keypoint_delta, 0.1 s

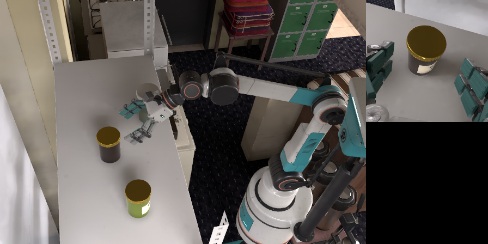R -104 1005 814, -77 61 -21, -26 1 96, 101. Camera 1502, 6 76 64, 100 -8 0

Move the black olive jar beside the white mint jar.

R485521495
